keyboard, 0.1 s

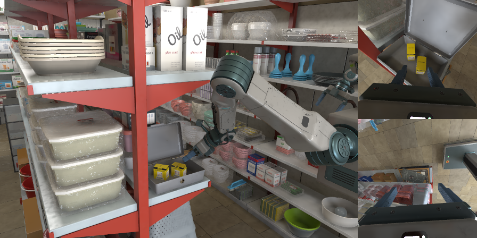R 821 370 1452, -43 90 6, 41 26 -87, 110. L 50 493 1075, -65 69 32, 43 0 90, 54. Camera 1682, 0 29 96, 100 -2 0

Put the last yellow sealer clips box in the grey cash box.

L> d6 r5 s7 l1
